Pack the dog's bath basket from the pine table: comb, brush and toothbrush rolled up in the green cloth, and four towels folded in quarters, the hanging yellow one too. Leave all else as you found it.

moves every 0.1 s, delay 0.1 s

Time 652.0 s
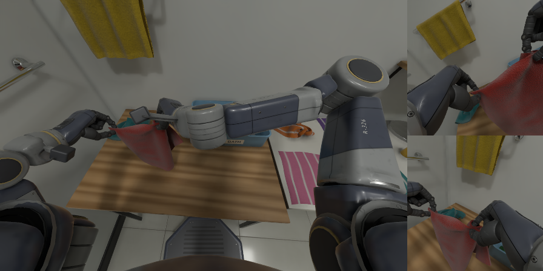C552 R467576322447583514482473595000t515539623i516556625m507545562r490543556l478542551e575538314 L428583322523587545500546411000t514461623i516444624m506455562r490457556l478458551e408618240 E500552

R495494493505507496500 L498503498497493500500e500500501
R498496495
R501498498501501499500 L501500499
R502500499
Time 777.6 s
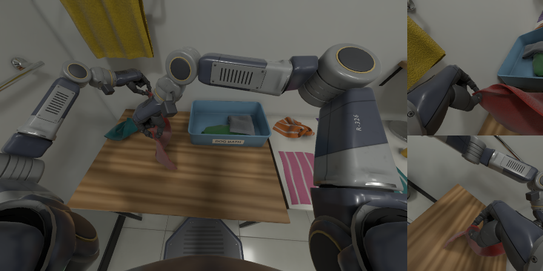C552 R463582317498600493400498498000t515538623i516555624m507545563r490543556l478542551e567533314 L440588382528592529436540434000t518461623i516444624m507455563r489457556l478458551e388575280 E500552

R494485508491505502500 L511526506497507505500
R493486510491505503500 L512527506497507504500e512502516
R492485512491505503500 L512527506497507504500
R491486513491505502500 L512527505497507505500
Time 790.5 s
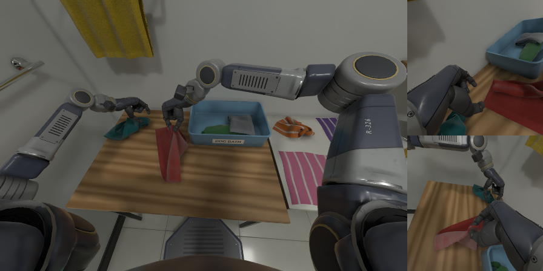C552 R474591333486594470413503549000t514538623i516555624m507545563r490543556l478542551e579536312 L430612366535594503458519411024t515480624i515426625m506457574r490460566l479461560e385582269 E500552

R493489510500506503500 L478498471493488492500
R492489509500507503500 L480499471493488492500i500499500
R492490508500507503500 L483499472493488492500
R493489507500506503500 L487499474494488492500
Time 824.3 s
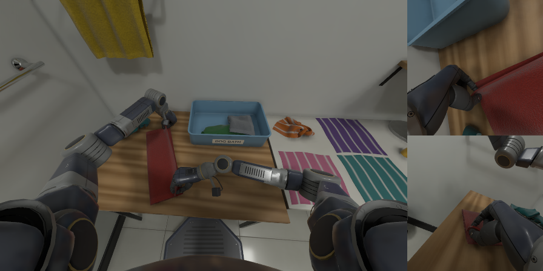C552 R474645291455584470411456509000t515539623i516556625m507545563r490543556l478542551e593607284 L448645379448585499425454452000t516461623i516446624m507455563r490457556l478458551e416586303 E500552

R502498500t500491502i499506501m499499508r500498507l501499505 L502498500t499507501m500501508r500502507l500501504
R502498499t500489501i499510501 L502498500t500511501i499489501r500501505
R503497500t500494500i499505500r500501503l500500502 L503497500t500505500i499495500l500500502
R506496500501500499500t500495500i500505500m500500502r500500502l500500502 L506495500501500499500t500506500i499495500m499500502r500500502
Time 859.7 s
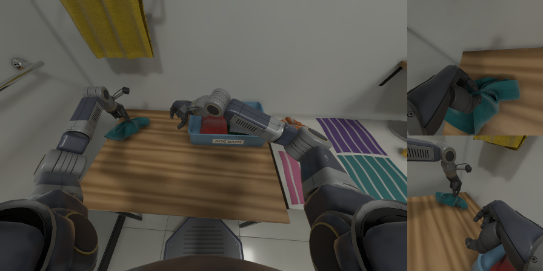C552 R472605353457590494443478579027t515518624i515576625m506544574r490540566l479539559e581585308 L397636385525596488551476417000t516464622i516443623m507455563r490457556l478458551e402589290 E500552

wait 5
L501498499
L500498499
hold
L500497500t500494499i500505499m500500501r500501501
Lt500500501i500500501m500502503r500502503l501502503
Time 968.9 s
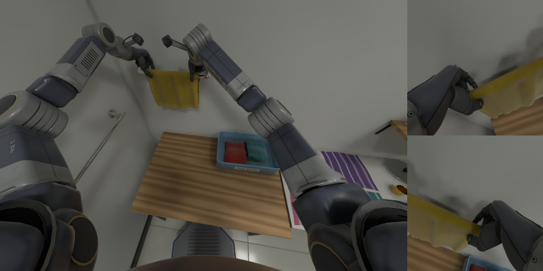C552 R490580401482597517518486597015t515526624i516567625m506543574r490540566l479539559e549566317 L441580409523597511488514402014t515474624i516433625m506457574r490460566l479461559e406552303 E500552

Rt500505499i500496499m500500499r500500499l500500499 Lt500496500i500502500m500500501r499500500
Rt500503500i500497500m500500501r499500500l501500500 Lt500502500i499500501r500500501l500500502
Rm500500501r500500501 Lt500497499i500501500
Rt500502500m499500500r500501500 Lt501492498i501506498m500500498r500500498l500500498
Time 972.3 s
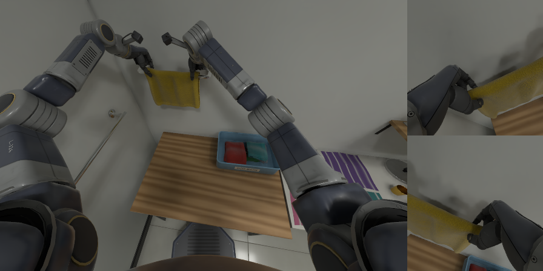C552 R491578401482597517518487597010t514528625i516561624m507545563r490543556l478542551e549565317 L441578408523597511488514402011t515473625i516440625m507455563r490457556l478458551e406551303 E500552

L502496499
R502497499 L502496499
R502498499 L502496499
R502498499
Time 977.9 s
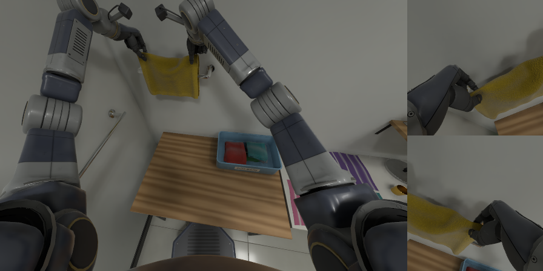C552 R491560398482596521518483597000t516539624i516556625m507545563r490543556l478542551e548555317 L439560406523596514489517402000t516464624i517446624m507455562r490457556l478458551e412556307 E500552

R503479494502500499500 L501479494502499500500
R503478493503501500500 L502477493503500500500
R503477492503501500500 L503476491503500500500
R504476490503501500500 L503476490502499499500
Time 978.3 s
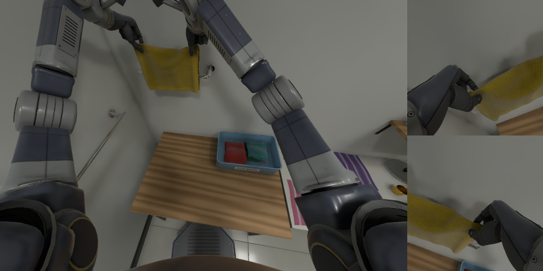C552 R491551397483596524519479596000t516539624i516556625m507545563r490543556l478542551e548550317 L439551405523596518490521403000t516464624i517446624m507455562r490457556l478458551e412552307 E500552

R503476489503500499500 L503475489503499499500
R503477489503500499500 L503477489
R503480488503501500500 L503480488503500500500t501488496
R504483486502501500500e504490499 L504483487503500500500
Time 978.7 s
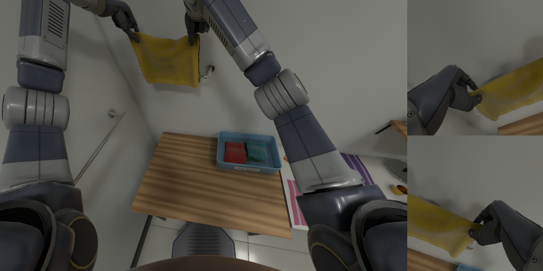C552 R492541393484595528519475595000t516539624i516556625m507545563r490543556l478542551e548546317 L440541401524595522491525403000t516464624i517446624m507455562r490457556l478458551e411549306 E500552

R505486484502502500500 L504486485502501499500
R506486481502502500500 L505486483502501499500
R506487478502502499500 L506487482502501500500
R505490477502503499500 L506490481502502500500e492501494
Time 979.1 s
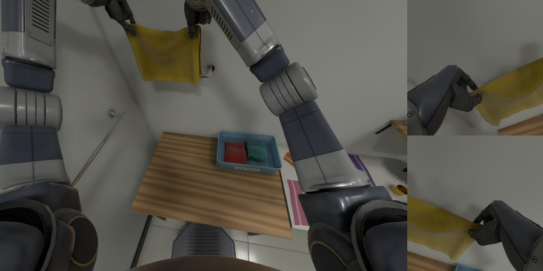C552 R494534387485594532522471593000t516539624i516556625m507545563r490543556l478542551e550543316 L441534395525593525491528405000t516463624i517446624m507455562r490457556l478458551e408548304 E500552

R505493478502503500500 L507493482502502500500
R505496479501502500500 L507496484501502500500
R506501482499502500500 L507500487500503500500
R507506484498503501500 L507505490498504500500
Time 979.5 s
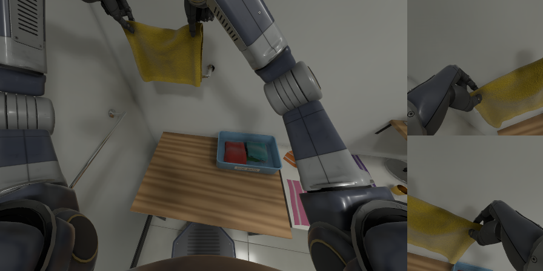C552 R495531378487593535525469592000t516539624i516556625m507545563r490543556l478542551e553543317 L444531389525593527488531406000t516463624i517446624m507455562r490457556l478458551e405549302 E500552

R507510485497503501500 L508510491497505501500
R507515485497503500500 L509515491497505501500
R507519485497503500500 L508519491497504501500
R506523486497503501500 L508523492497504501500
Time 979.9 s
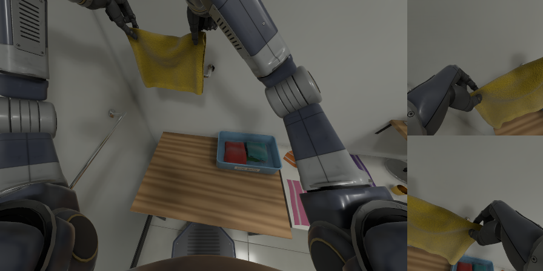C552 R498536372488594533529472591000t516539624i516556625m507545563r490543556l478542551e554546317 L446536385526594522482528406000t516463624i517446624m507455562r490457556l478458551e404553302 E500552

R506527487497503501500e510517501 L509526494497504500500
R506524490e509514501 L508523496498503500500e498515498
R505511495498501500500 L505511497
hold
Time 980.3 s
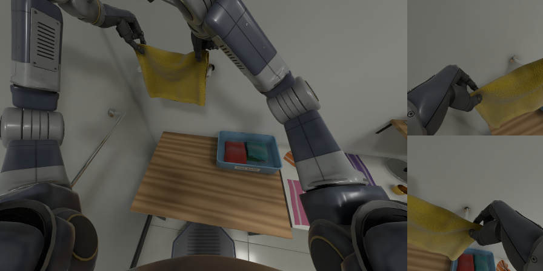C552 R500546367488595530533475591000t515539624i516556625m507545563r490543556l478542551e558553318 L449546382527595517477524406000t516463624i517446624m507455562r490457556l478458551e403559301 E500552

L501500498
hold
R501499498
hold
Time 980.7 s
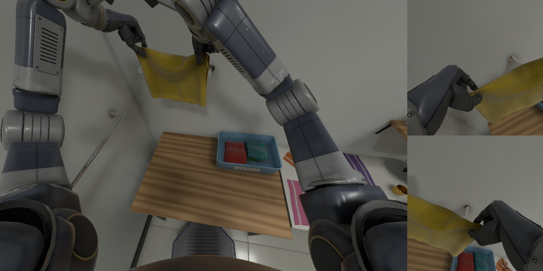C552 R500547367488595529534477591000t515539624i516556625m507545563r490543556l478542551e558553318 L450547382527595517476524406000t516463624i517446624m507455562r490457556l478458551e403560301 E500552

hold
hold
hold
hold
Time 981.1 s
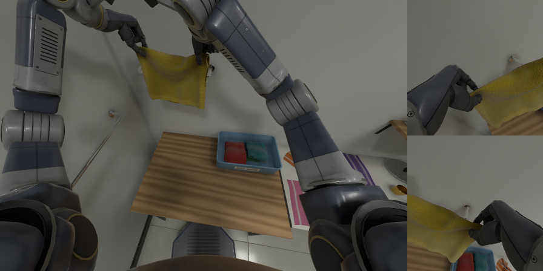C552 R500547366488595529534477591000t515539624i516556625m507545563r490543556l478542551e558553318 L450547382527595517476524406000t516463624i517446624m507455562r490457556l478458551e403560301 E500552

hold
hold
hold
hold
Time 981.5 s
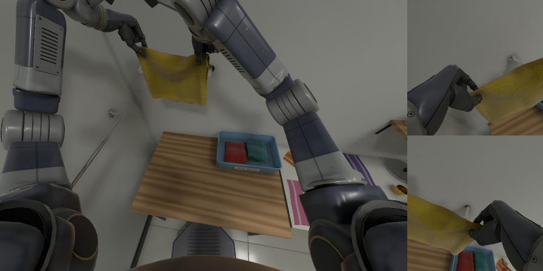C552 R500547366488595529534477591000t515539624i516556625m507545563r490543556l478542551e558553318 L450547382527595517476524406000t516463624i517446624m507455562r490457556l478458551e403560301 E500552

hold
hold
hold
hold
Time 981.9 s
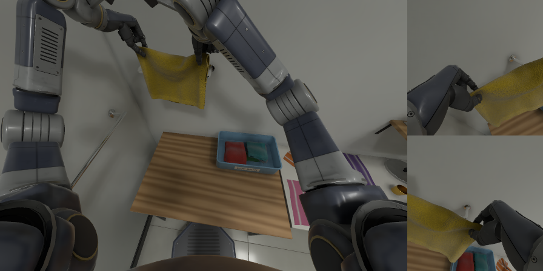C552 R500547366488595529534477591000t515539624i516556625m507545563r490543556l478542551e558553318 L450547382527595517476524406000t516463624i517446624m507455562r490457556l478458551e403560301 E500552

hold
hold
hold
hold
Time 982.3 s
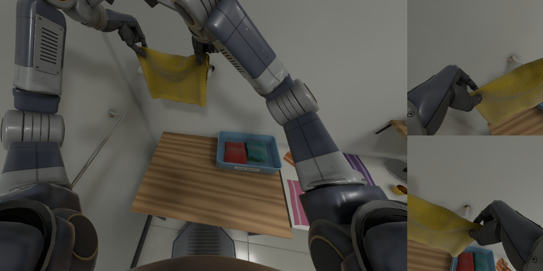C552 R500547366488595529534477591000t515539624i516556625m507545563r490543556l478542551e558553318 L450547382527595517476524406000t516463624i517446624m507455562r490457556l478458551e403560301 E500552

hold
hold
B500499500
B499490496
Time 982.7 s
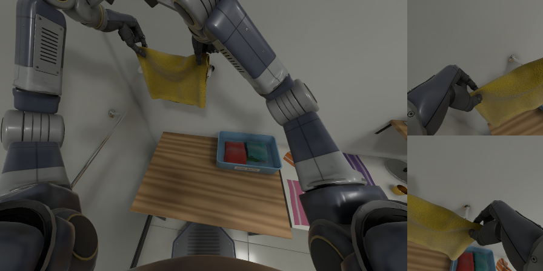C552 R500547366488595529534477591000t515539624i516556625m507545563r490543556l478542551e558553318 L450547382527595517476524406000t516463624i517446624m507455562r490457556l478458551e403560301 E500552

B498475489
B497460483
B497452479
B497451478
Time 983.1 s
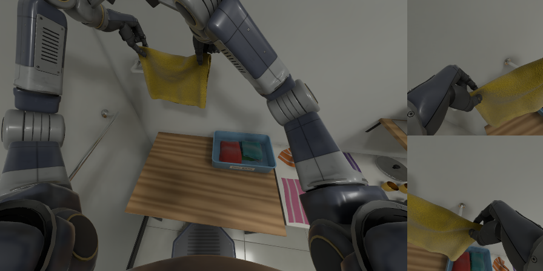C552 R502547366489595529533476591000t515539624i516556625m507545563r490543556l478542551e563553318 L451547382528595517477524406000t516463624i517446624m507455562r490457556l478458551e408560301 E500552

L504498498500500501500 B497457481
B498470487
R485499497 L485501497 B499487495
hold
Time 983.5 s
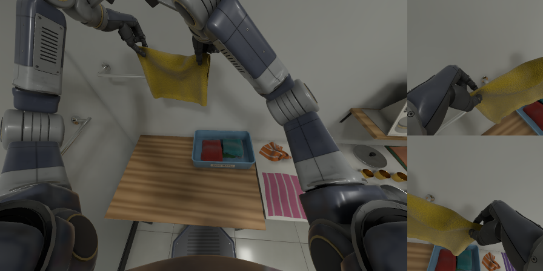C552 R499547366487595529534477591000t515539624i516556625m507545563r490543556l478542551e553553318 L449546382525595517476523406000t516463624i517446624m507455562r490457556l478458551e398560300 E500552

hold
hold
hold
hold
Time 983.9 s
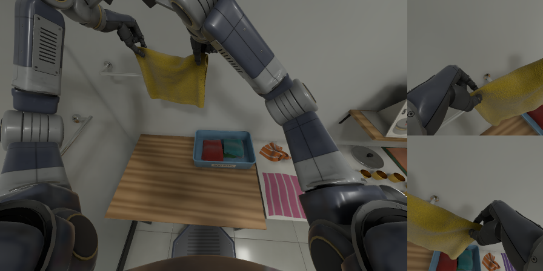C552 R500547366489595529533476591000t515539624i516556625m507545563r490543556l478542551e560553318 L449547382527595517477524406000t516463624i517446624m507455562r490457556l478458551e406560301 E500552

hold
hold
hold
hold
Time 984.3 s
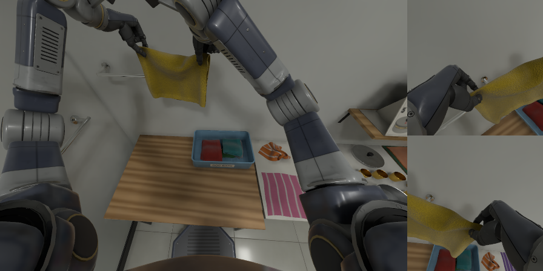C552 R500547366488595529534477591000t515539624i516556625m507545563r490543556l478542551e556553318 L450547382526595517476523406000t516463624i517446624m507455562r490457556l478458551e401560301 E500552

hold
hold
hold
hold
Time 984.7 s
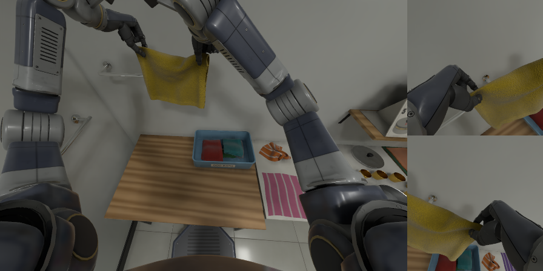C552 R500547366488595529534477591000t515539624i516556625m507545563r490543556l478542551e559553318 L450547382527595517476524406000t516463624i517446624m507455562r490457556l478458551e404560301 E500552

hold
hold
R500500498 L500500498
R500503498e500504500 L500502498e501503501
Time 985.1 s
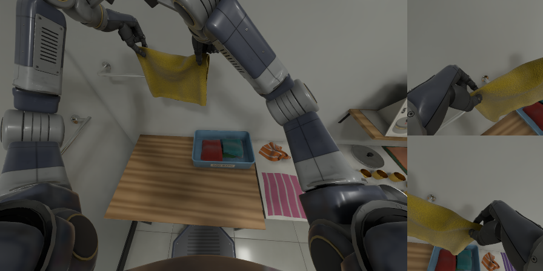C552 R500547366488595529534477591000t515539624i516556625m507545563r490543556l478542551e558553318 L450547382526595517476524406000t516463624i517446624m507455562r490457556l478458551e403560301 E500552

R502507499e500508500 L501507498e501507501
R502511499e500512500 L502511499e501511501
R502515499e500516500 L502515499e502515502
R502519498e500521500 L502519499e502520502
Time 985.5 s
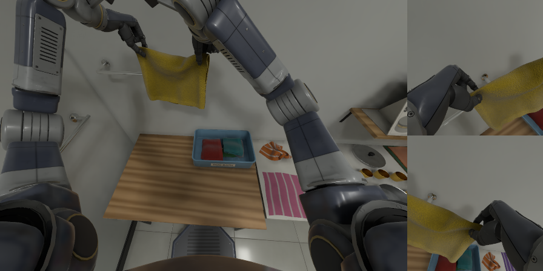C552 R500547367488595529534477591000t515539624i516556625m507545563r490543556l478542551e558553318 L450547382526595517476524406000t516463624i517446624m507455562r490457556l478458551e403560301 E500552

R501522498e500524500 L501522498e501523501
R501526498e500527500 L501526498e501526501
R501528499e501528500 L501527498e501527501
R501526499e501526500 L501525499e501525501
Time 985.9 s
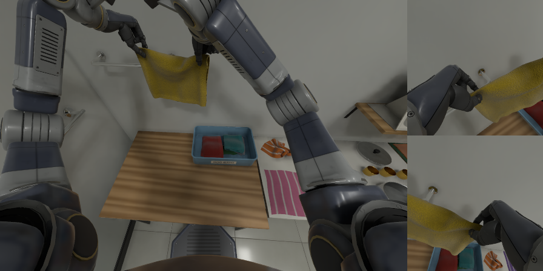C552 R500548366488595529534477591000t515539624i516556625m507545563r490543556l478542551e558554318 L450548382526595517476523406000t516463624i517446624m507455562r490457556l478458551e403560301 E500552

R502522499e500523500 L501521499e501522501
R502520498e500522500 L502520498e501520501
R502518498e500520500 L502518498e501519501
R501521498e500522500 L501520498e501521501
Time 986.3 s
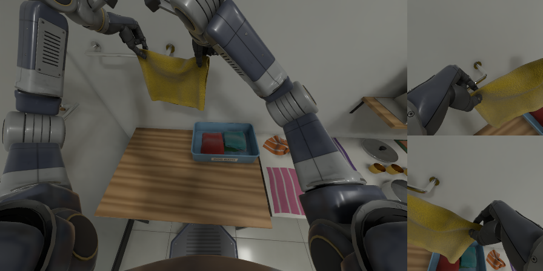C552 R500549367488595529534477591000t515539624i516556625m507545563r490543556l478542551e558555318 L450549382526595517476523406000t516463624i517446624m507455562r490457556l478458551e403561300 E500552

R501523499e500523500 L501522498e501523501
R501522499e500523500 L501522499e501523501
R501521499e500523500 L501521499e502522502
R501521498e500523500 L501521498e502522502
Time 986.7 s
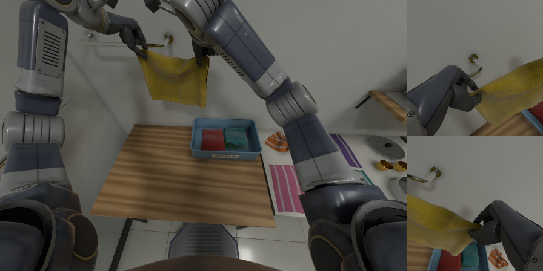C552 R500549367488595529534477591000t515539624i516556625m507545563r490543556l478542551e558555318 L450549382527595517476524406000t516463624i517446624m507455562r490457556l478458551e402561300 E500552

R501521498e500523500 L501521498e501522501
R502521498e500522500 L501521499e501522501
R502522499e500523500 L501522499e501522501
R501521499e500523500 L502521498e501521501
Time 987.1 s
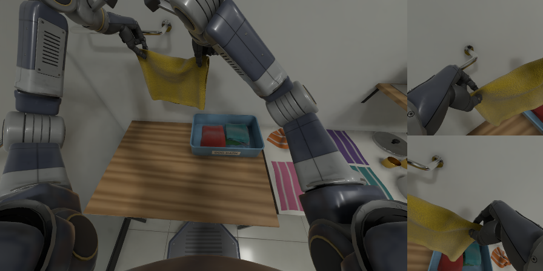C552 R500549367488595529534477591000t515539624i516556625m507545563r490543556l478542551e558554318 L450549382527595517476524406000t516463624i517446624m507455562r490457556l478458551e403561301 E500552

R501520499e500521500 L502519498e501520501
R501521498e500522500 L501520499e501521501
R501522498e500523500 L501522499e501523501
R501522499e500523500 L501521499e502523502
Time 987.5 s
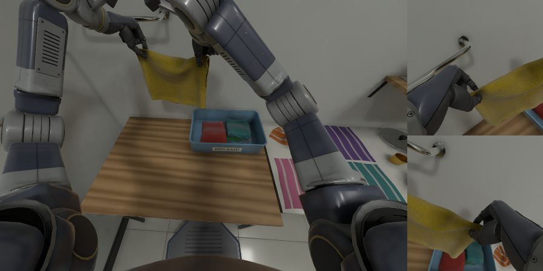C552 R500549367488595529534477591000t515539624i516556625m507545563r490543556l478542551e558554318 L450548382526595517476524406000t516463624i517446624m507455562r490457556l478458551e402561301 E500552

R501521499e500523500 L501521498e502523502
R502520499e500522500 L501520498e501521501
R501517498e499519500 L501517498e502518502
R501512498e499515500 L501512499e502514502
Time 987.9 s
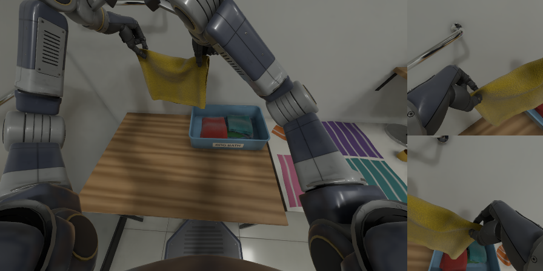C552 R500548367488595529534477591000t515539624i516556625m507545563r490543556l478542551e558554318 L450548382527595517476524406000t516463624i517446624m507455562r490457556l478458551e403561301 E500552

R501507498 L502508499
R501503499
hold
hold
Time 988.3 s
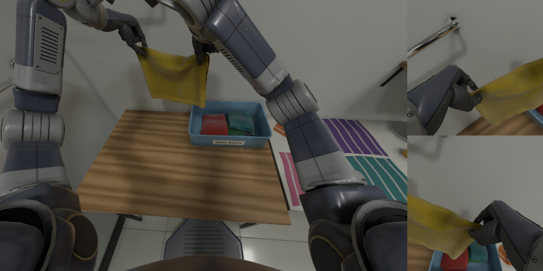C552 R500547367488595529534477591000t515539624i516556625m507545563r490543556l478542551e558553318 L450547382527595517476524406000t516463624i517446624m507455562r490457556l478458551e403560301 E500552

hold
hold
hold
hold
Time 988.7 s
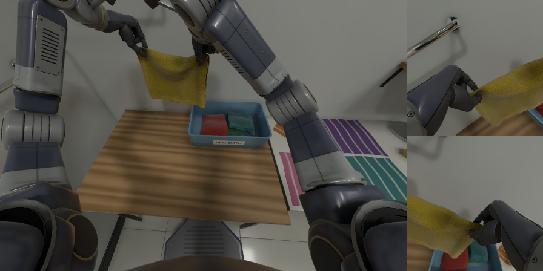C552 R500548367488595529534477591000t515539624i516556625m507545563r490543556l478542551e558554318 L450547382526595517476524406000t516463624i517446624m507455562r490457556l478458551e403560301 E500552

hold
hold
hold
R487505487498502501500 L488505491499503501500
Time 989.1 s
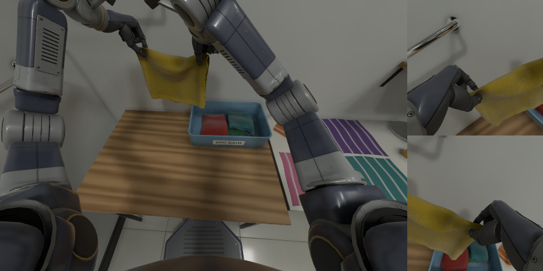C552 R500548367488595529534477591000t515539624i516556625m507545563r490543556l478542551e558554318 L450547382526595517476524406000t516463624i517446624m507455562r490457556l478458551e403560301 E500552

R473510475497504502500e477496500 L475510484497506503500
R466512470496505502500e484480498 L469512482496507503500
R468512470496505502500e491468496 L471512481496507502500
R472513472496505502500e489471495 L474514482496507503500
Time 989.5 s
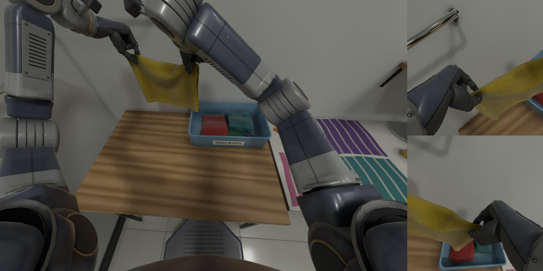C552 R490551358487596525538481590000t515539624i516556625m507545563r490543556l478542551e552550318 L441551377525596512469519407000t516464624i517446624m507455562r490457556l478458551e399563297 E500552

R474514472496505502500e484474494 L476514483496507503500
R475515472495505502500e481479493 L478515483496507503500
R475515473495505502500e478482492 L479515483496507503500
R476516473496505502500e477486492 L480516483496507503500
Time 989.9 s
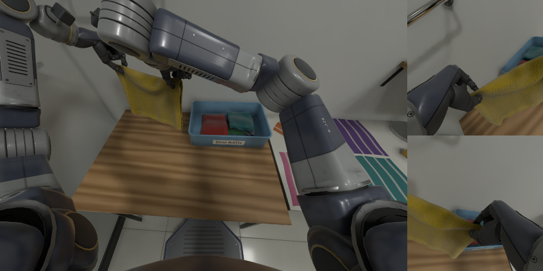C552 R478557346487597521546487588000t515539624i516556625m507545563r490543556l478542551e545538315 L429557370522598504459513410000t517464624i517446624m507455562r490457556l478458551e394566292 E500552

R477517473496505502500e478492493 L482516484496507503500
R479518473495504503500e479497494 L485518484496507504500
R480519473495504505500e481502495 L487520483496507505500
R481521472496504505500e482506496 L488521483496506505500
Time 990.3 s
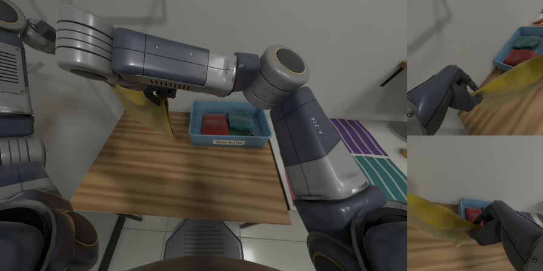C552 R467565335485598516553495585000t515539624i516556625m507545563r490543556l478542551e536534312 L421565363517598496449505414000t517464624i517446624m507455562r490457556l478458551e392569288 E500552

R482523472496504505500e483505496 L489522483496506506500
R483524472495504505500e484499494 L489523484496507506500
R484524473495505504500e485498493 L490524484496507505500
R485523475495505504500e485500493 L491523484496507505500e493504487
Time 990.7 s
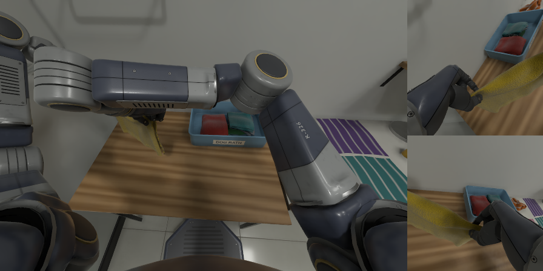C552 R458576323479597510558504581000t515539624i516556625m507545563r490543556l478542551e529535310 L415576355508599489441496420000t517464624i517446624m507455562r490457556l478458551e390573284 E500552

R485523475495504505500e486501494 L492523484496507506500e491500486
R486521477496504505500e487505495 L491521485496507506500e494501489
R487519479496504505500e486510496 L492519486496506505500e494500490
R487518481496503504500 L492517487497505504500e493498488
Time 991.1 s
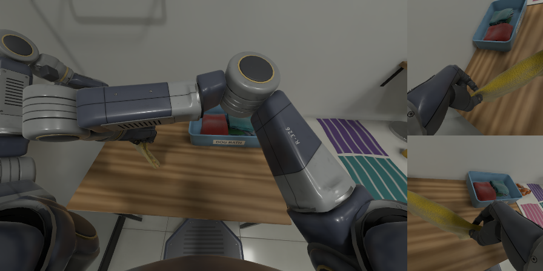C552 R451586312473596506563513576000t515539624i516555625m507545563r490543556l478542551e522535307 L410586349498598482433486427000t517464624i517447624m507455562r490457556l478458551e387575278 E500552

R487516482497502503500 L491515487497503503500e494500487
R487514484497501502500 L491514488497503502500
R488514484497501502500 L492514488498503502500
R489513485498501503500 L492513489498502503500e496501490
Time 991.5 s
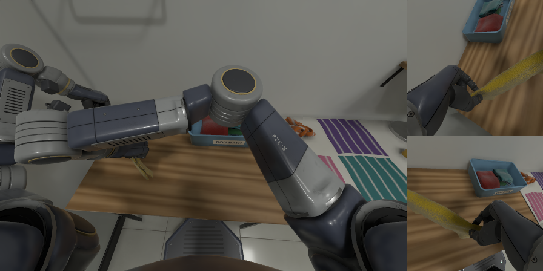C552 R445593305469595502565520573000t514539624i516555625m507545563r490543556l478542551e516540305 L406593344493597478430479432000t517464624i517447624m507455562r490457556l478458551e384575273 E500552

R489512487498501503500 L492512489498502503500e494495489
R490511488498501503500 L492510489498503503500e495496491
R491510489498501503500 L493509491498503502500e498500494
R495506493 L497505495
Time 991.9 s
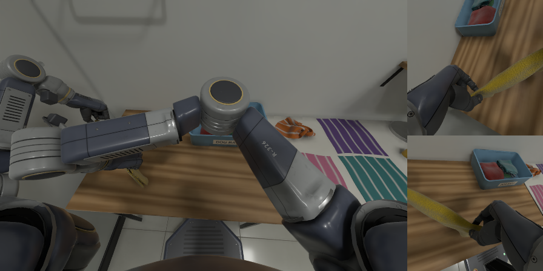C552 R439599299465594499566525571000t514538624i516555625m507545563r490543556l478542551e512544303 L402599339488596475428474436000t517464624i517447624m507455562r490457556l478458551e382575268 E500552

L500502498499500501500
hold
hold
hold
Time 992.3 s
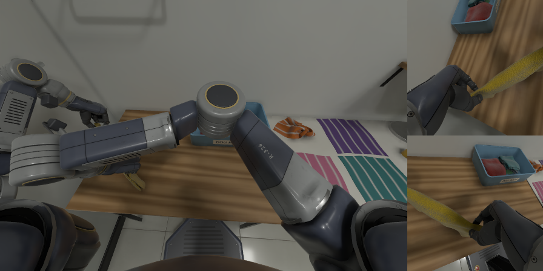C552 R438601297464593498566527570000t514538624i516555625m507545563r490543556l478542551e511545303 L401601338486596474428472437000t517464624i517447624m507455562r490457556l478458551e382575267 E500552

hold
R502499499500501500500
L502499500
hold
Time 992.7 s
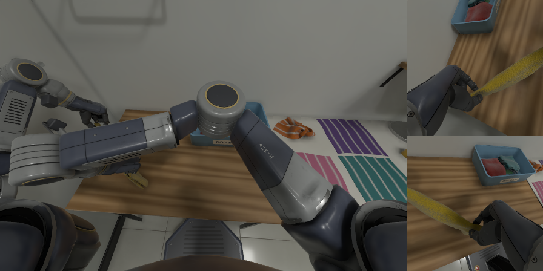C552 R438601297464593498566527570000t514538624i516555625m507545563r490543556l478542551e511545303 L401601338486596474428472437000t517464624i517447624m507455562r490457556l478458551e382575267 E500552

hold
R501499499
hold
hold
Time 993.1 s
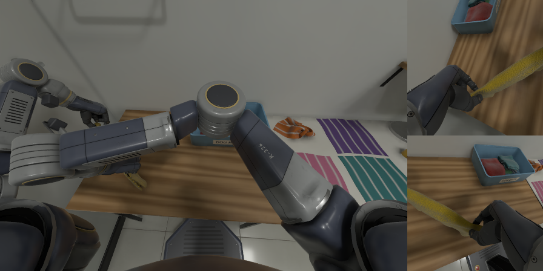C552 R438601297464593499566527570000t514538624i516555625m507545563r490543556l478542551e511545303 L401601338486596474428472437000t517464624i517447624m507455562r490457556l478458551e382575267 E500552

hold
hold
hold
hold
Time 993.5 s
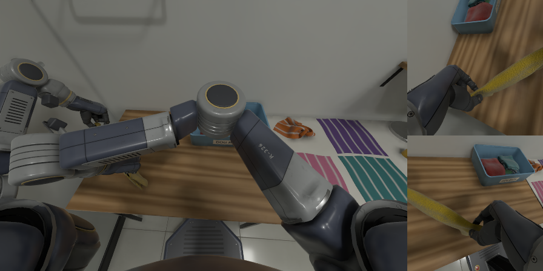C552 R438601297464593499566527570000t514538624i516555625m507545563r490543556l478542551e511545303 L401601338486596474428472437000t517464624i517447624m507455562r490457556l478458551e382575268 E500552

hold
hold
hold
hold
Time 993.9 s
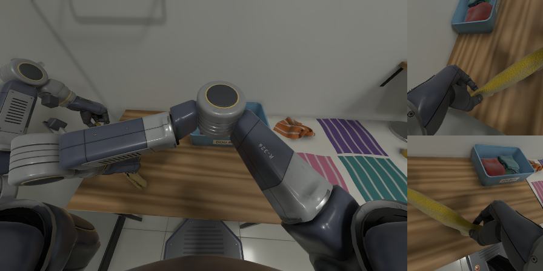C552 R438601297464593499566527570000t514538624i516555625m507545563r490543556l478542551e511545303 L401601338486596474428472437000t517464624i517447624m507455562r490457556l478458551e382575268 E500552

hold
hold
hold
hold
